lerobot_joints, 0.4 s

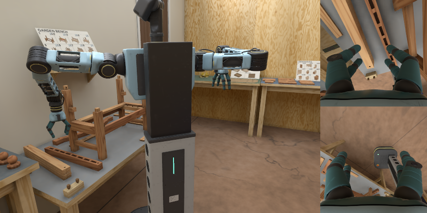R joints 91 130 -80 134 -83 98 4, 217 -469 411, 0 0 -100, -100 0 0, 112, tips 19 -66 131, 19 66 131, -19 66 131, -19 -66 131. L joints 25 102 -66 103 -89 49 -66, 294 532 197, -1 3 -100, 34 -94 -3, 55, tips 19 36 131, 19 -36 131, -19 -36 131, -19 36 131. Torso joints 715. Base. Camera -915 273 648, 92 -27 -27, -28 -96 -3
{"right_j1.pos": 90.7, "right_j2.pos": 130.2, "right_j3.pos": -79.9, "right_j4.pos": 134.1, "right_j5.pos": -82.9, "right_j6.pos": 97.8, "right_j7.pos": 4.4, "right_grip.pos": 100, "right_thumb_x.pos": 18.6, "right_thumb_y.pos": -65.9, "right_thumb_z.pos": 131.1, "right_index_x.pos": 18.6, "right_index_y.pos": 65.7, "right_index_z.pos": 131.2, "right_middle_x.pos": -18.6, "right_middle_y.pos": 65.8, "right_middle_z.pos": 131.2, "right_ring_x.pos": -18.6, "right_ring_y.pos": -65.8, "right_ring_z.pos": 131.2, "left_j1.pos": 24.8, "left_j2.pos": 102.3, "left_j3.pos": -65.8, "left_j4.pos": 103.5, "left_j5.pos": -89.1, "left_j6.pos": 49.0, "left_j7.pos": -66.0, "left_grip.pos": 49, "left_thumb_x.pos": 18.6, "left_thumb_y.pos": 35.5, "left_thumb_z.pos": 131.3, "left_index_x.pos": 18.6, "left_index_y.pos": -35.7, "left_index_z.pos": 131.0, "left_middle_x.pos": -18.6, "left_middle_y.pos": -36.0, "left_middle_z.pos": 130.9, "left_ring_x.pos": -18.6, "left_ring_y.pos": 35.6, "left_ring_z.pos": 130.7, "t1.pos": 715.0, "forward.pos": 0.0, "left.pos": 0.0, "turn_left.pos": 0.0}

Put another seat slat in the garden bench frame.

{"right_j1.pos": 90.6, "right_j2.pos": 130.1, "right_j3.pos": -79.9, "right_j4.pos": 134.1, "right_j5.pos": -83.0, "right_j6.pos": 97.8, "right_j7.pos": 4.4, "right_grip.pos": 100, "right_thumb_x.pos": 18.6, "right_thumb_y.pos": -65.8, "right_thumb_z.pos": 131.2, "right_index_x.pos": 18.6, "right_index_y.pos": 65.7, "right_index_z.pos": 131.2, "right_middle_x.pos": -18.6, "right_middle_y.pos": 65.7, "right_middle_z.pos": 131.2, "right_ring_x.pos": -18.6, "right_ring_y.pos": -65.7, "right_ring_z.pos": 131.2, "left_j1.pos": 22.0, "left_j2.pos": 92.2, "left_j3.pos": -71.8, "left_j4.pos": 79.0, "left_j5.pos": -74.0, "left_j6.pos": 42.1, "left_j7.pos": -73.2, "left_grip.pos": 49, "left_thumb_x.pos": 18.6, "left_thumb_y.pos": 35.5, "left_thumb_z.pos": 131.3, "left_index_x.pos": 18.6, "left_index_y.pos": -35.5, "left_index_z.pos": 131.0, "left_middle_x.pos": -18.6, "left_middle_y.pos": -36.2, "left_middle_z.pos": 130.9, "left_ring_x.pos": -18.6, "left_ring_y.pos": 35.8, "left_ring_z.pos": 130.8, "t1.pos": 715.0, "forward.pos": 0.1, "left.pos": 0.0, "turn_left.pos": 0.0}
